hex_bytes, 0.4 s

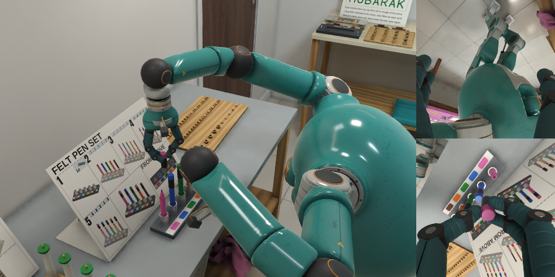R -118 644 876, 2 100 0, -96 2 -28, 6, tips 0 -12 144, 12 11 146, -12 11 146. L 74 677 630, 39 91 14, -36 1 93, 126, tips 0 75 145, 12 -74 147, -12 -74 147. Base. Camera 888, 0 56 83, 100 0 0

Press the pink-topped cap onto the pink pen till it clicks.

8ED8ADA3F8007F876CFFF800800800800800800800800800800800800800800800000800800800800800800800800800800800800
